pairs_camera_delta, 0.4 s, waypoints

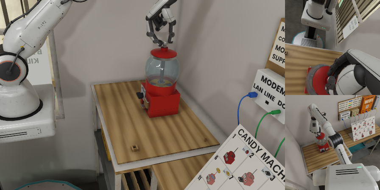R 95 -237 1081, 27 87 42, -93 13 33, 24, tips 22 43 176, 33 87 178, 9 89 178, -14 61 79, -31 60 72. Base. Camera 701, 5 -86 -51

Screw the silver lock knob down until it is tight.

position x=+1 y=+0 z=+0 rotation rx=+0.1 ry=+0.0 rz=-0.1 grip=+9 thumb thumb_x=+0 thumb_y=-6 thumb_z=+0 index index_x=+0 index_y=+7 index_z=+0 middle middle_x=+0 middle_y=+6 middle_z=+0 ring ring_x=-1 ring_y=+0 ring_z=+0 little little_x=+1 little_y=+0 little_z=+0 | base forward=+0 left=+0 turn_left=+0.0
